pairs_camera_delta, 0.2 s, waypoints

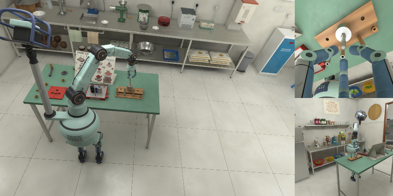R -166 -213 1846, -11 68 73, 48 68 -56, 25, tips 0 -21 147, 18 10 146, -18 10 147. Base. Camera 1437, 11 -68 -73

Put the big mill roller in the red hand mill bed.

position x=-3 y=+8 z=+11 rotation rx=-0.2 ry=+1.2 rz=+0.2 index index_x=+0 index_y=+0 index_z=+0 middle middle_x=+0 middle_y=+0 middle_z=+0 | base forward=+0 left=+0 turn_left=+0.0
